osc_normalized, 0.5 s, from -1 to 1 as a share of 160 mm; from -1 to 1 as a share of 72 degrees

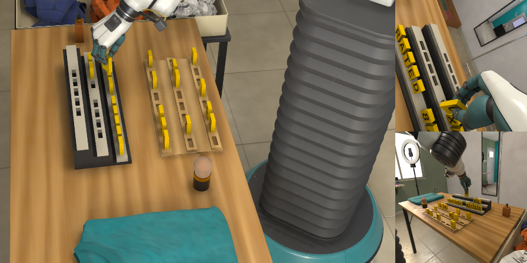R 383 -580 161, -7 -24 -97, 96 -30 0, 6, tips 15 35 124, 24 57 126, 7 57 126, -10 42 56, -22 42 51. Base. Camera 1541 267 1322, -64 -30 -71, -48 87 6

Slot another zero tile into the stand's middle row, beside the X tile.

[0.102, -0.216, -0.284, 0.004, -0.001, -0.370, 1.00, 0.000, 0.000, 0.000, 0.000, 0.000, 0.000, 0.000, 0.000, 0.000, 0.000, 0.000, 0.000, 0.000, 0.000, 0.000, 0.000, 0.000, 0.000]
